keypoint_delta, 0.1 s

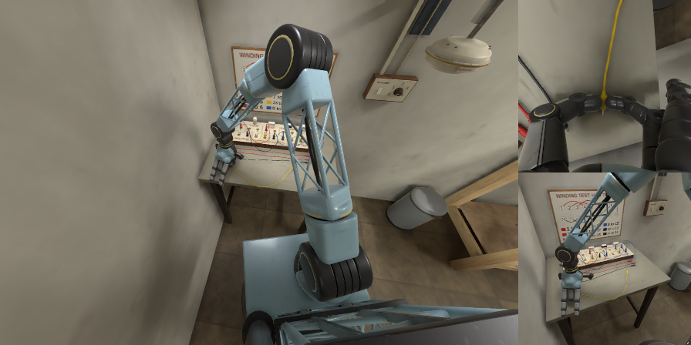R -174 785 600, -4 100 -6, -51 -8 -86, 3, tips 0 -16 155, 30 109 169, 0 10 157, -30 112 168. Base. Camera 787, 0 81 59, 100 0 0

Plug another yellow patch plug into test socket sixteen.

R499503498500500496504501504t500511496i500493504m500481489r500496502
